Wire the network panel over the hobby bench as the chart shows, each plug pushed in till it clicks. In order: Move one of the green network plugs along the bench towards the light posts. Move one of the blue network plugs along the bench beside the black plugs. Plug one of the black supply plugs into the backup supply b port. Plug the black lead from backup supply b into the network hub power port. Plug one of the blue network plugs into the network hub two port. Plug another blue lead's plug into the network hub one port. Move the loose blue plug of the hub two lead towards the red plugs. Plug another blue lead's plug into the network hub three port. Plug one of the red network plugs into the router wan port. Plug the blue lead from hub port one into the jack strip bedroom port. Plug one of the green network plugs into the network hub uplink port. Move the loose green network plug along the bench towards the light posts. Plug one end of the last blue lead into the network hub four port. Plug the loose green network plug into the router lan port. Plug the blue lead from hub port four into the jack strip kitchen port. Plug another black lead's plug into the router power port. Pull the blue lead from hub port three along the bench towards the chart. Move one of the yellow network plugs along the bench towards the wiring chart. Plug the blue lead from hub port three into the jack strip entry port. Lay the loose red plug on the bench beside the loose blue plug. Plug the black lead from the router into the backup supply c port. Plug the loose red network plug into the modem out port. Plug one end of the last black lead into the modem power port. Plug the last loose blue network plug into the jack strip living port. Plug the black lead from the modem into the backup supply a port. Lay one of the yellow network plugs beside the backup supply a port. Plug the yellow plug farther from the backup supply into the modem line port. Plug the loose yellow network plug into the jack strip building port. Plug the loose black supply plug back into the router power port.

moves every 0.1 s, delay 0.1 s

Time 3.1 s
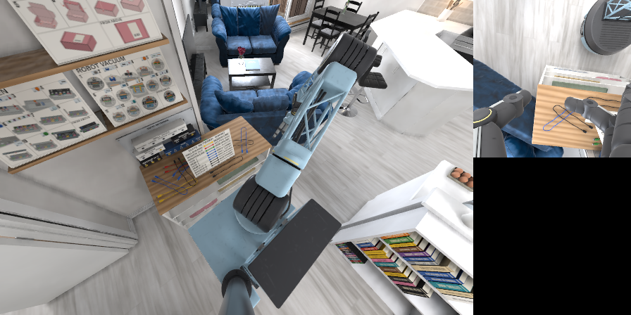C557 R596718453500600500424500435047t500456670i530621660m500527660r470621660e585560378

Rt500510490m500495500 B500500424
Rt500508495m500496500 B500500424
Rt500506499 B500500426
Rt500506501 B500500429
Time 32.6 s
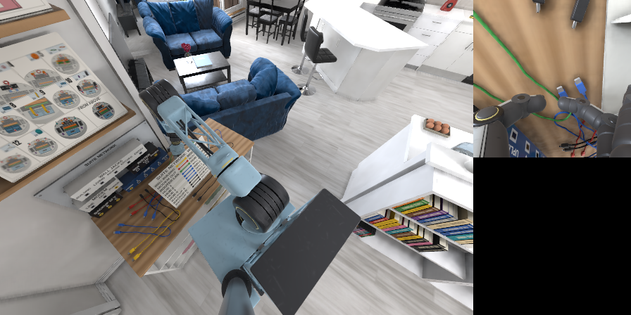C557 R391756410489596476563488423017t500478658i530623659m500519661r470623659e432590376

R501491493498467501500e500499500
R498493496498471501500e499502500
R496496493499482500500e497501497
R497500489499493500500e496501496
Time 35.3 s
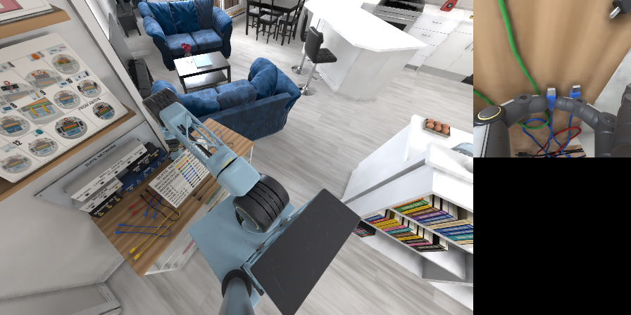C557 R390766404497595470587488452009t500482658i530621660m500514661r470622660e430601378

R501502499i500500499r500499500
R501501499t500503498i500499501m500494497r500498501
R501500499i500499500r500499501
Ri500501499
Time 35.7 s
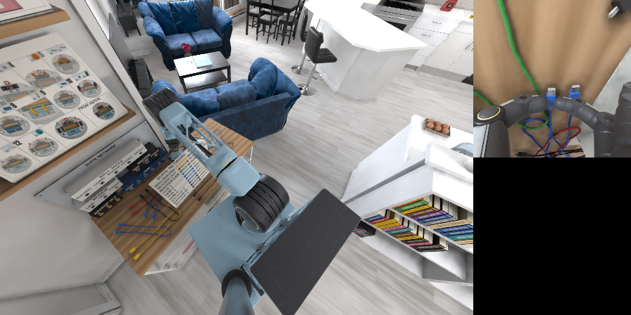C557 R391766404497595470587487451008t500481658i530618663m500513660r470616665e430601378

R500500500
Rt500504498i500494504m500493497r500500499
Rt500505498r500498502
Ri500493505m500492496r500497502
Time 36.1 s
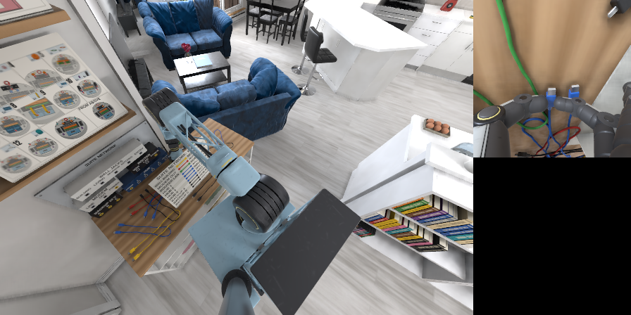C557 R391765404497595470587487452008t500481658i530614665m500513660r470617663e430601377

R501496501t500506497i500493505m500491495r500493505
R501491504500501500500i500493505m500490495
R502487512499504499500t500507496i500493504m500489494r500493505
R503485520499507499500m500488494r500494504
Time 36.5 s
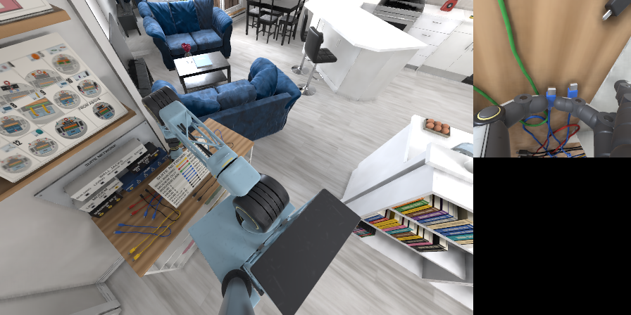C557 R391762406497595469585486449008t500482658i530606671m500513660r470610668e431599378

R500486526500508499500t500508496i500496502m500488493r500494503
R497488527500506499500i500495503m500487493r500496502
R498491529500501499500t500509495i500494503m500486492r500495503
R503494530500495500500i500494503r500493504
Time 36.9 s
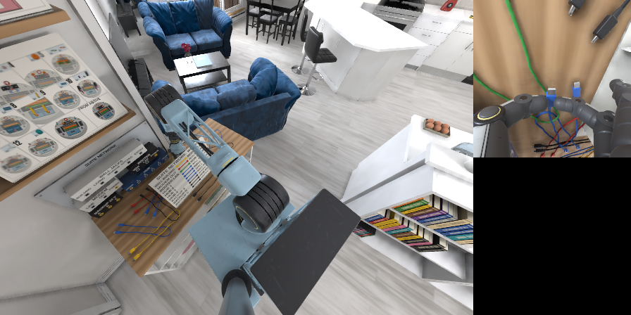C557 R391757417496595469581485443007t500482658i530600674m500512660r470604672e433600380

R512497526500491500500
R520500520500491500500i500497501
R522502513499495500500
R522503510499500499500i500498501r500498501
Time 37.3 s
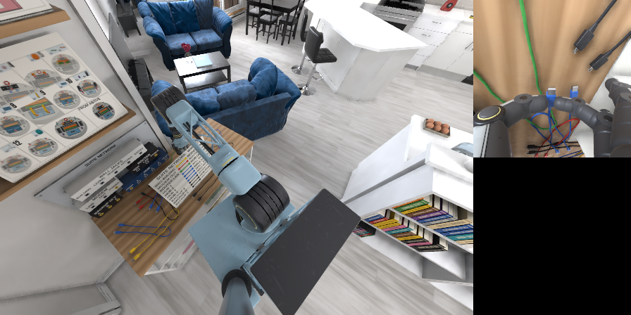C557 R398757426500595468587484452007t500482658i530596676m500512660r470598675e437603384

R517502509
R508500508500501500500
R503499505
hold
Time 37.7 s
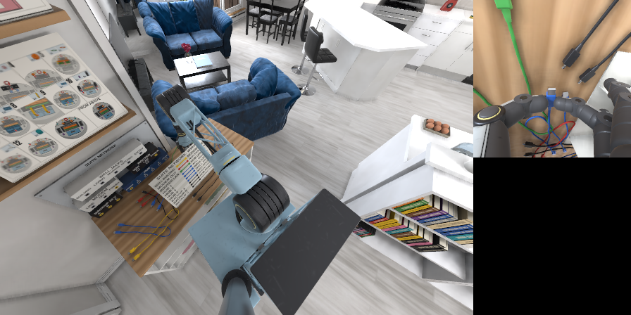C557 R403757430500595468586484451007t500482658i530595676m500512660r470597676e439603386

hold
hold
hold
hold
